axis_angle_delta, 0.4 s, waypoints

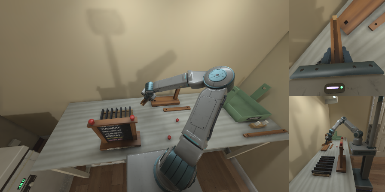R 576 27 192, 46 -3 -89, -60 -75 -28, 32. Base. Camera 4 138 799, 70 -10 -71, -14 -99 0

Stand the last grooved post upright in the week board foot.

position: 2.2 -2.6 6.1; rotation: 0.71 0.51 -0.49 27.0; gripper: 0.0
base: 0.0 0.0 0.0
